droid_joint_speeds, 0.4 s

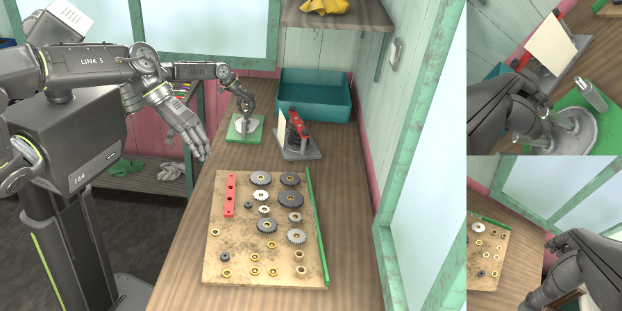R joints 152 18 -113 109 110 -69 82, 424 8 416, 0 0 -100, 100 0 0, 81, tips 13 -10 103, 18 89 104, 3 90 105, -11 90 102, -24 88 86. L joints 108 124 -109 79 100 -49 -32, 227 724 106, 3 2 -100, -94 -33 -4, 14, tips 13 -25 104, 19 -51 105, 6 -51 105, -9 -36 47, -18 -35 42. Torso joints 749. Base. Camera 836 -567 883, -38 73 -57, 89 46 0

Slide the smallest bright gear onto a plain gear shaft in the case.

[0.00, 0.00, 0.00, 0.00, 0.00, 0.00, 0.00, 0.00, 0.000, 0.000, 0.000, 0.000, 0.000, 0.000, 0.000, 0.000, 0.000, 0.000, 0.000, 0.000, 0.000, 0.000, 0.000, -0.15, 0.05, 0.27, 0.42, -0.24, -0.11, 0.46, 0.45, 0.000, 0.034, 0.000, -0.001, -0.038, 0.000, 0.000, -0.037, 0.000, 0.001, 0.004, 0.017, 0.002, 0.003, 0.014, 0.001, 0.000, 0.000, 0.000]
